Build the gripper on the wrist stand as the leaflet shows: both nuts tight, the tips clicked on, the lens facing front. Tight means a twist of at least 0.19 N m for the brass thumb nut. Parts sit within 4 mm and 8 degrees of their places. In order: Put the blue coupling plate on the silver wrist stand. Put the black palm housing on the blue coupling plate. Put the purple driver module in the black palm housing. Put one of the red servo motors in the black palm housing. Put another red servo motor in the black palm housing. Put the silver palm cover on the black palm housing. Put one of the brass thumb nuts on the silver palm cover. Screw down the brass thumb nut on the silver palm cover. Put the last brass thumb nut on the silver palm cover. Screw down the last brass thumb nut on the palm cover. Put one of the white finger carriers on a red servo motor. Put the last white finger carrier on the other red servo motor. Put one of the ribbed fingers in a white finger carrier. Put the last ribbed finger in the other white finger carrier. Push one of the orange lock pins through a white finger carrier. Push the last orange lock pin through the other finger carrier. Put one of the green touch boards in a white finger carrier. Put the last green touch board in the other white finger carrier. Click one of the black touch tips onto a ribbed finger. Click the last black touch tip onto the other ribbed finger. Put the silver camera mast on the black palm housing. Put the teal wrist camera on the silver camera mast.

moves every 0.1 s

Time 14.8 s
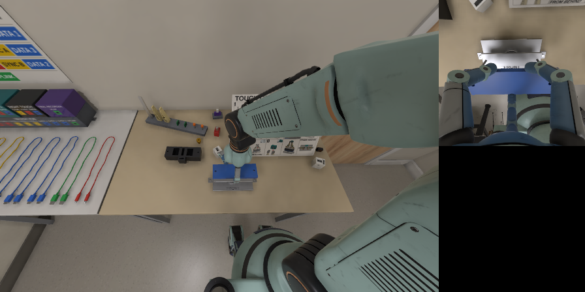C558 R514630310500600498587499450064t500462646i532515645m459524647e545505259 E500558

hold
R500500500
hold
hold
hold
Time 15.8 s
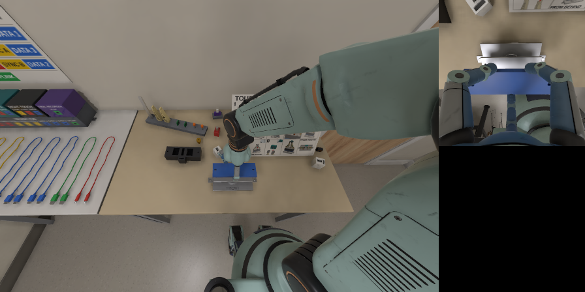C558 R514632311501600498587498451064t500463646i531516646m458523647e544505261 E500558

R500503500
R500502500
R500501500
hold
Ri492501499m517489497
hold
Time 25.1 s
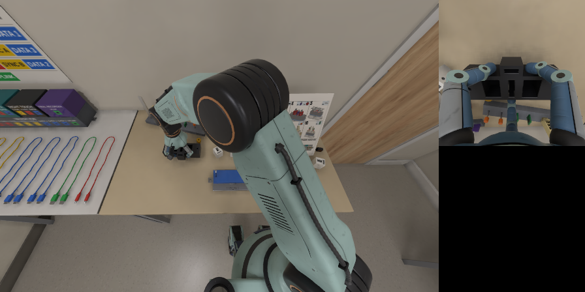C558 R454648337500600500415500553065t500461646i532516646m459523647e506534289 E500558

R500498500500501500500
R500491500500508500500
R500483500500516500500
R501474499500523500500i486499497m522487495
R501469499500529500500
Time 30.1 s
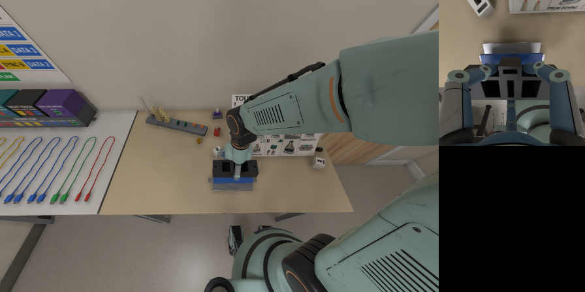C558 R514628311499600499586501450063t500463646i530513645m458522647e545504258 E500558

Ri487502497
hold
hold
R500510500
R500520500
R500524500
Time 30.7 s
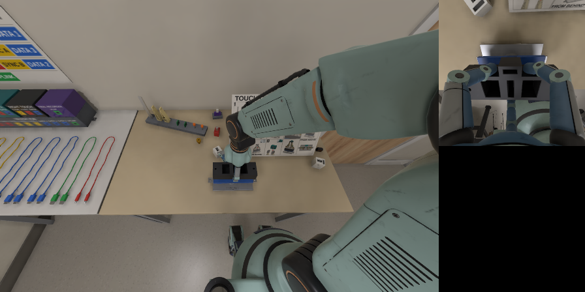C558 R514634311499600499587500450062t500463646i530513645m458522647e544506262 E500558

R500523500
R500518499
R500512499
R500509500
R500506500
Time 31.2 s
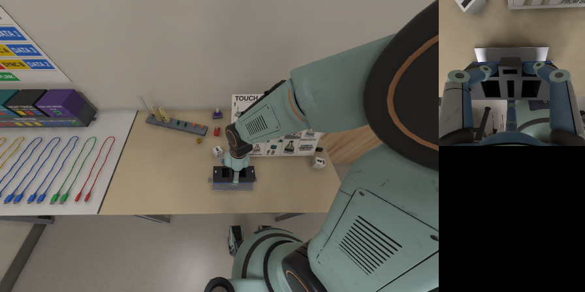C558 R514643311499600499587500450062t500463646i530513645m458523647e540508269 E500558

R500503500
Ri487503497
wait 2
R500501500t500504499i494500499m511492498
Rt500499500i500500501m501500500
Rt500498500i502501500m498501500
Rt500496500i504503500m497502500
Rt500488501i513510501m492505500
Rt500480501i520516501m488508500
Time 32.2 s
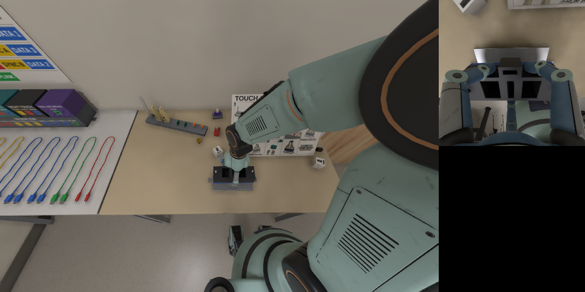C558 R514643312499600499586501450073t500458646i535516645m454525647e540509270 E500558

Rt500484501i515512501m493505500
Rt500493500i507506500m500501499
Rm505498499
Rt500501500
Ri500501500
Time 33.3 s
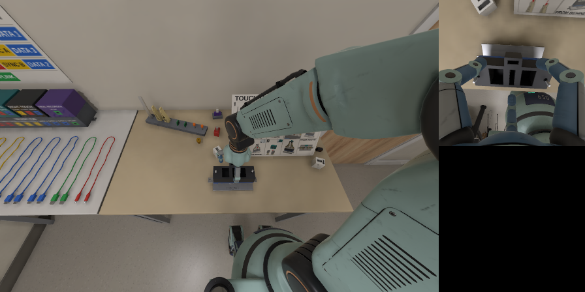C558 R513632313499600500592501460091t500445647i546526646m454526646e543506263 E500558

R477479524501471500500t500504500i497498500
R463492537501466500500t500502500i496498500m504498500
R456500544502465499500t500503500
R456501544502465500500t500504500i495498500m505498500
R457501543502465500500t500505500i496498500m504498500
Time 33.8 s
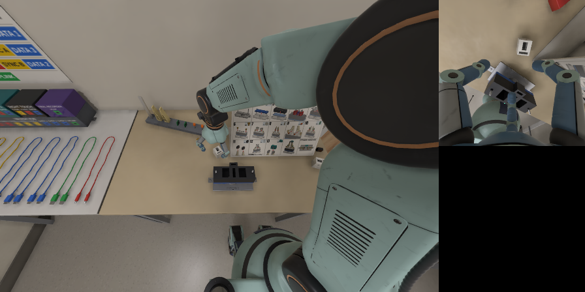C558 R492628333499600502597500522079t500451647i540524646m459524646e534511273 E500558

R459501544502465500500t500505500i496497500m504498500
R465501547502464500500t500505500i496497500m504497500
R473501551502462500500t500510500i496497500m504497500
R486501555503462499500t500505500i496498500m504497500
R498501557503462499500t500505500i496498500m504498500
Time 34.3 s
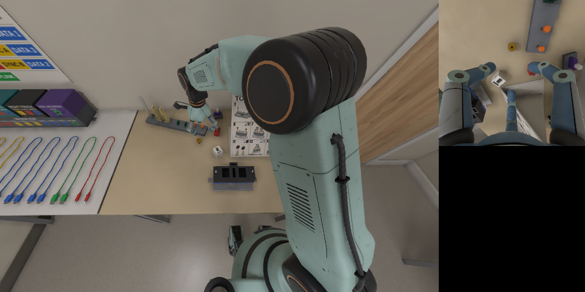C558 R478628360500600505560497580064t500460647i535520647m465520646e522526290 E500558

R510500558503463499500t500505500i496498500m504498500
R518500557502464499500t500505500i496498500m504498500
R523501557502465499500t500505500i496498500m504498500
R524502557503465498500t500505500i491495500m509495500
R523505554503464498500t500505500i496498500m504498500
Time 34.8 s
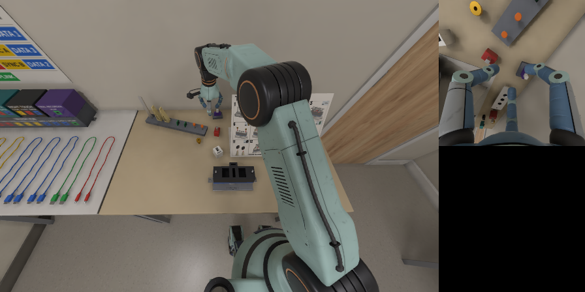C558 R489628391499600507497493600048t500468647i527516647m472516646e523543307 E500558

R521510550503464497500t500505500i496498500m508495500
R516519537503466497500t500505500i496497500m504498500
R510527524503469497500t500505500m504498500
R505528513502476498500t500505500i496497500m504498500
R502524506501483499500t500501500i499499500m501499500
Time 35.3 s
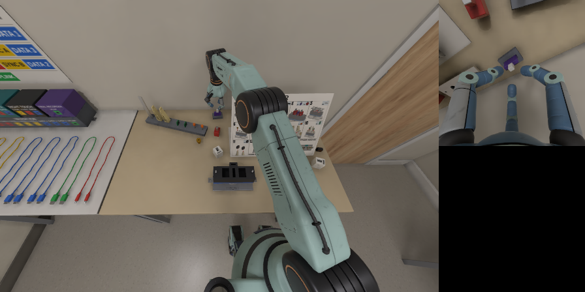C558 R495640406499600509445492583034t500475647i522512647m479513646e524564318 E500558

R500514502501491499500t500505498i494497498m506496498
R500505500t500501500i499500500m500499500
Rt500505499i494497498m506497498
Rt500509497i489494495m510494495
R500501501t500499500i500500501m500501500
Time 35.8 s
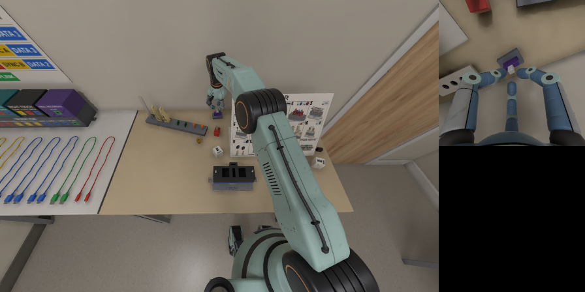C558 R495642406499599510441491580016t500483644i514508643m487508643e524566319 E500558

R501508502500499500500m496503502
R501515503t500494502
R501517502501499500500
R500515501
R500508500
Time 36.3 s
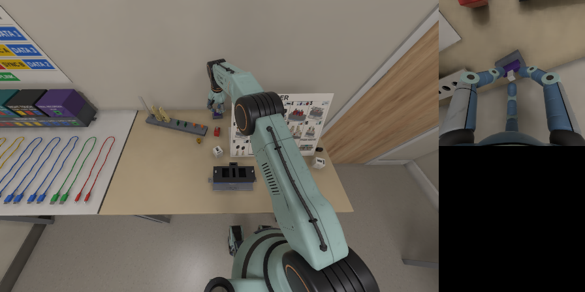C558 R495650407499599511440491579029t500477646i519511647m481512646e524569320 E500558

hold
R500500500
Rt500504501i495497500m503498501
hold
Rt500505500m504497500
Rt500506500i495497500m505497500
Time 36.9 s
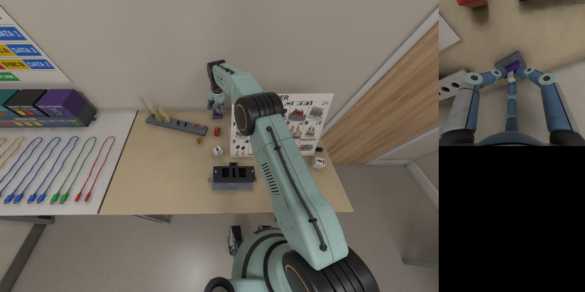C558 R495650407499599511440491579022t500480647i515509647m483510647e524569320 E500558

Rt500506500i495497500m505497500
Rt500506500i495497500m505497500
Rt500506500i495497500m505497500
Rt500502499i498499499m502499499
Rt500505497i493496496m507496496
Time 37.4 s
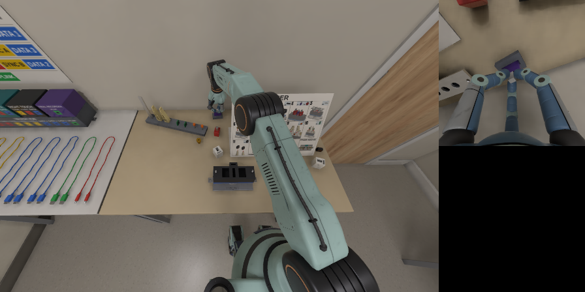C558 R495650407499599511440491579010t500487648i511506648m488507648e524569320 E500558

Rt500509495i489493493m512493493
Rt500512494i486492491m514491491
Rt500511494
hold
hold
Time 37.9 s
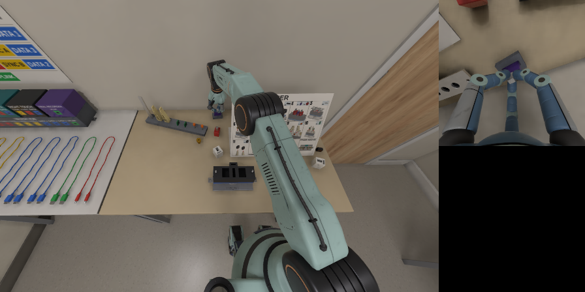C558 R495650407499599511440491579007t500488646i509505646m489507646e524569320 E500558

R500498500
R500495500
R500491500
R500489500
R500486500
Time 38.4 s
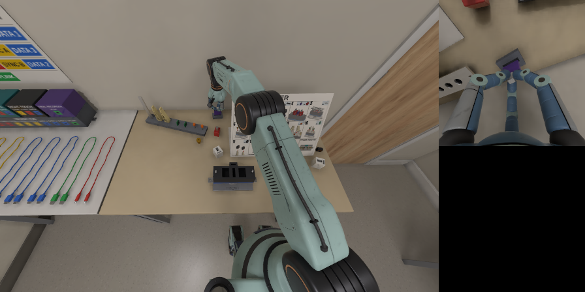C558 R495646407499599511440491579007t500488646i509505646m489506646e524568319 E500558

R500485500
R500490500
hold
hold
hold
R500487500499504501500
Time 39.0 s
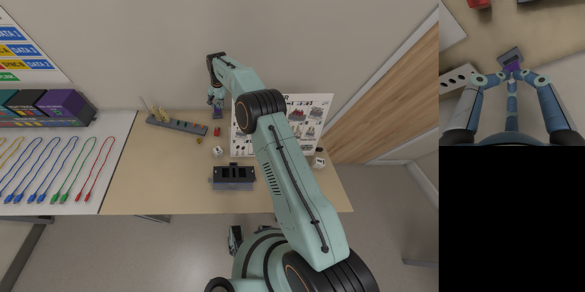C558 R495642407499599511440491579007t500488646i509505646m489506646e524566319 E500558

R500472499499510501500
R500459496499515500500
R498453491498519500500
R495454478498523500500
R492460463498527500500
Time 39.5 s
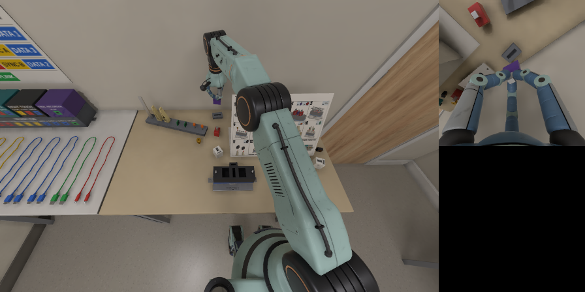C558 R494622402501600508466492594007t500488646i509505646m490507646e524557315 E500558

R490474451498526500500
R488488444498523499500
R488496441498521499500
R489499442498521499500
R493500440498522500500
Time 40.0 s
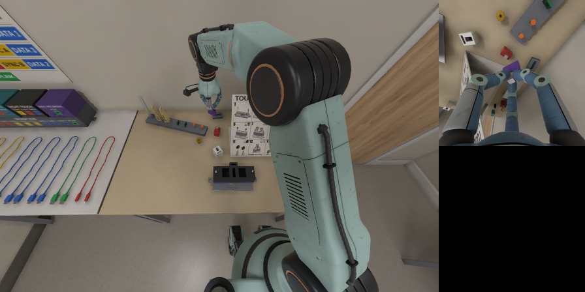C558 R489614373504600505509494599007t500489646i509505646m490507646e525529295 E500558

R498500440499522500500i488494493m512490492
R505499440499522499500
R512499441498522498500
R521500444498522499500
R527500448499521499500
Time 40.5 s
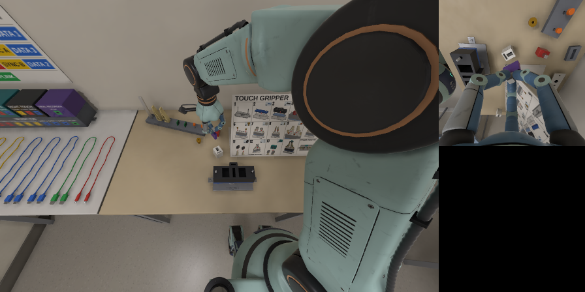C558 R493614341507600502548495587007t500488646i509505646m489506646e533513275 E500558

R530500448499521498500
R531500449499520498500
R531500450499520498500
R529502453499520498500
R521512466499519498500
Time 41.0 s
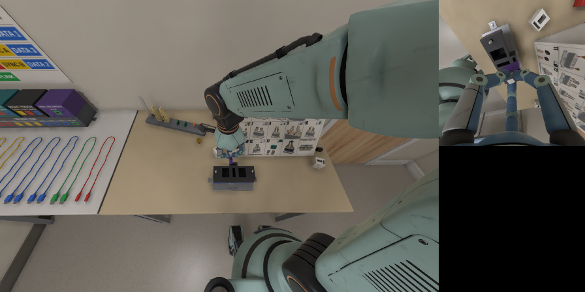C558 R510615314510600499577493563007t500488646i508505646m489506646e546504255 E500558

R512522480499516498500
R505526492499510498500
R501522498500504499500
R500513500
R500504500500500500500
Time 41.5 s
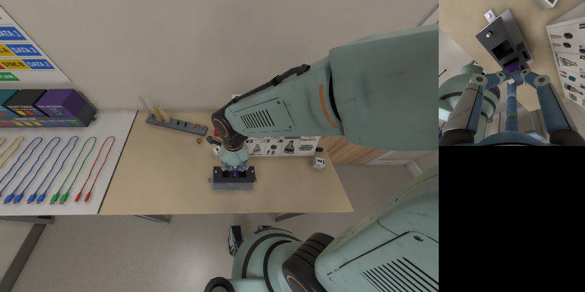C558 R513626308511599497586492550007t500488646i508505646m489506646e544504258 E500558

hold
hold
R501501501500499503500
R501502501499499505500i489493494
R501502501499499504500
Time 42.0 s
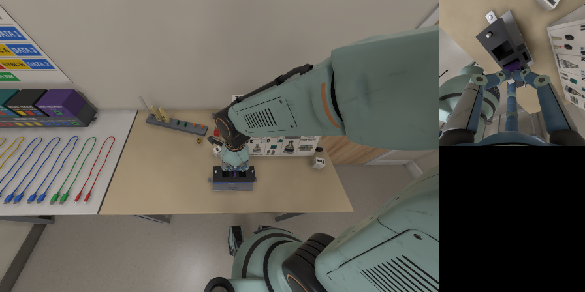C558 R513626308508600497586495550007t500488646i508505646m489506646e544504258 E500558

R500503501
hold
R500502500
R500503500
R500504500
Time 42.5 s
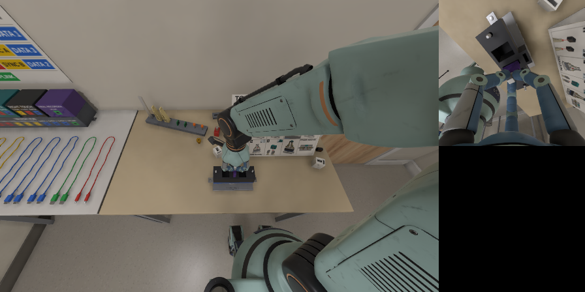C558 R513628308506600496586496551007t500488646i508505646m489506646e544505259 E500558

R500504500
R500504500
hold
R500503499
hold
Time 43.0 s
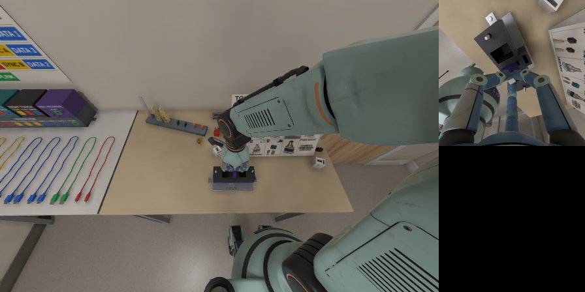C558 R513629309506600496586496551006t500489646i509505646m490507646e544505260 E500558

hold
R500498499
R501495499500500501500
R503495499501501506500
R506496500502502511500
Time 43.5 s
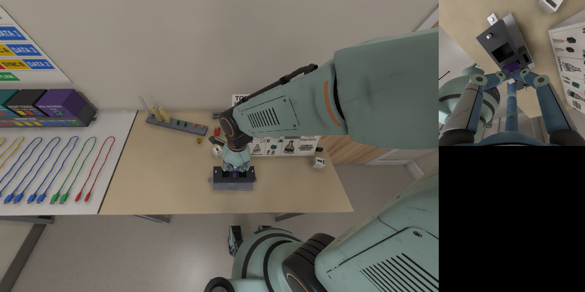C558 R514627308502600497586499550006t500488646i509505646m490506646e546504257 E500558

R508498500502502513500
R507498501502501513500i489493493m511489493
R504499501502500508500
hold
hold
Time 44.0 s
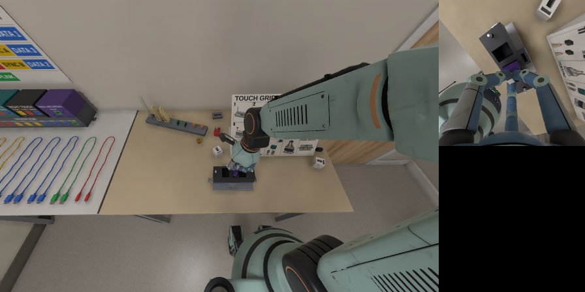C558 R516626309486599500586512549006t500488646i508504646m489506646e549503252 E500558

hold
R501500501496498502500
R501501502492496503500
R501503502494497502500
R500504501
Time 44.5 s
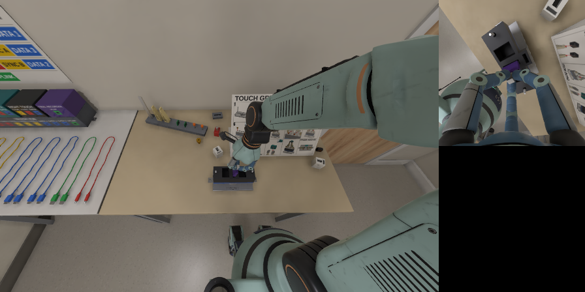C558 R516627309483598492584518551006t500488646i508504646m489506646e548504256 E500558

R500503500
R501502500m512490492
R502501502
R502500503
R501500502501500498500
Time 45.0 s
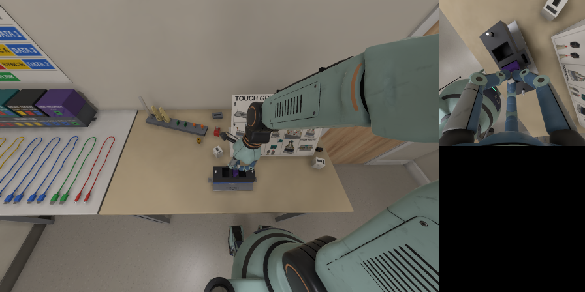C558 R517628310483598492584519551006t500488646i508504646m489506646e548504258 E500558

R499500501502500496500
R497500500503500493500
R496500499503500492500
R495501498503500491500
R495501498504500491500
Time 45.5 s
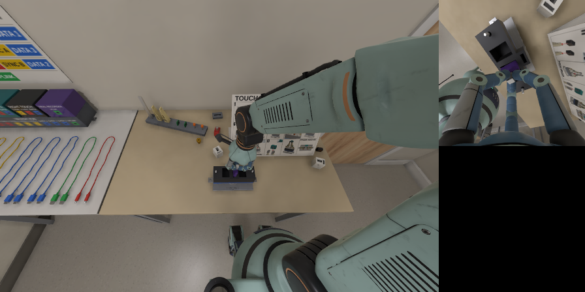C558 R516628310495600497585506552006t500488646i508504646m489506646e547504257 E500558

R495502498504500491500
R496502497503500493500t499511495i490494494m513490491
R497502498502500496500
R498503499
R499502499
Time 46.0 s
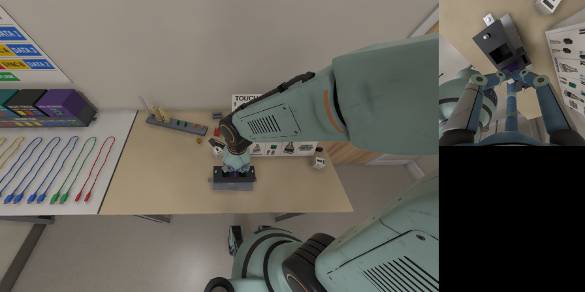C558 R514629309505600502585495552006t500488646i508504646m489506646e545504258 E500558

hold
hold
hold
R500509500
R500516500
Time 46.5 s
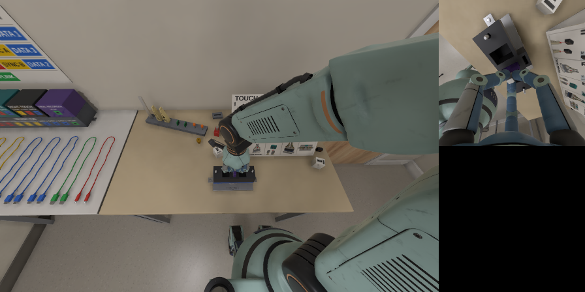C558 R514631309505600501585495552006t500488647i508504646m489506646e544505259 E500558

R500516500
R500511500t499511494i491495494
R500508500
R500506500
hold
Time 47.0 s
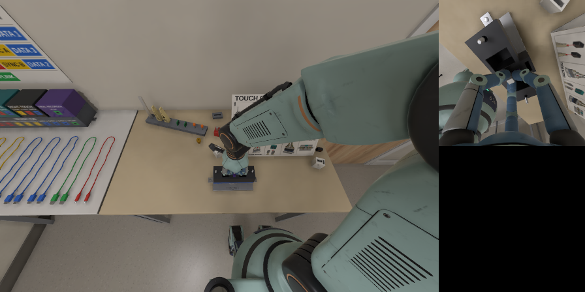C558 R514637309505600501585495552006t500488646i508504646m489506646e542506263 E500558

hold
R501502500t499508496i494496496m509492494
Rt500503499i498498499m503497498
Rt500499500i501501500m499500500
Rt500497500i503502500m498501500
Rt500494500i504502500m496502500
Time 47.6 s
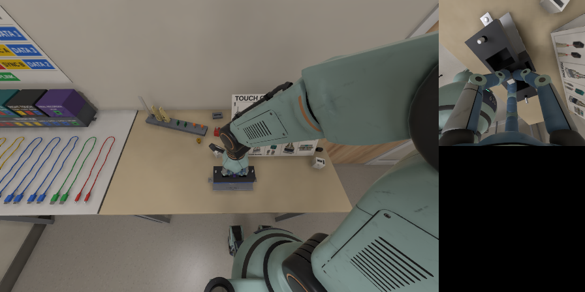C558 R514637309505600502585495552009t500488646i510506646m488507647e542506263 E500558

R500502500t500488501i511506500m491505500
Rt500487501i509505500m490505500
Rt500486502i507504501m491505500
Rt500488502m496502500
Rt500492502
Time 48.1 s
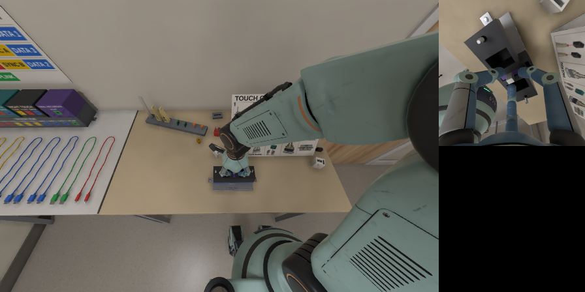C558 R514637309505600501585495552031t500476645i518511646m478513646e541506263 E500558

Rt500502500i496498498m506497498
Rt500511497i491495496m511494496
Rt500514496i488493494m514492494
Rm510494496
Rt500509497i495497498m505497498
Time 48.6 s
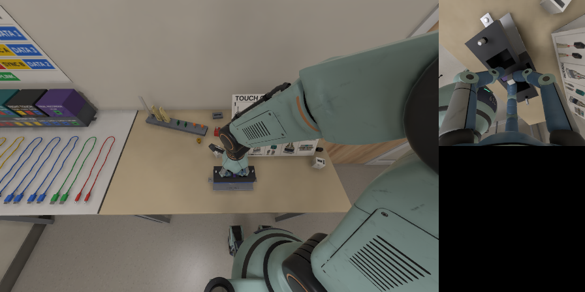C558 R513637309505600501585495552016t500478645i509506641m488507642e542506263 E500558

Rt500500501i512506505m492504504
Ri514508506m490505505
R502500500500500499500t500500501i513507505m489506505
Ri504503502m496502502
Ri503502501m497502501
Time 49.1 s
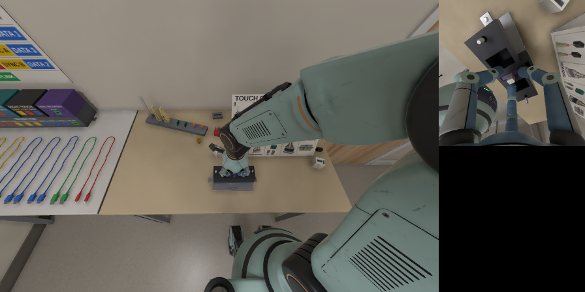C558 R514637309505600501585495552030t500476647i519511646m480511647e542506263 E500558

R500500501t500502500i503502501
R498491505
R495482511499499500500t500503500m501500500
R488485525499497500500t500501499i499500500
R481493539499495499500
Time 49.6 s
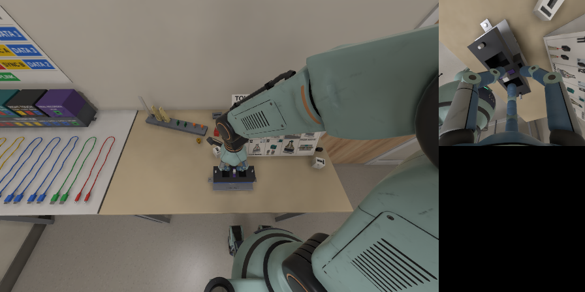C558 R511631314505600501584495554031t500478647i521512647m479512647e541506264 E500558

R476498548499494499500t500499500
R475500552499494499500t500499500i499499500
R475500552499494499500
R475500553500494499500
R477500554500494499500
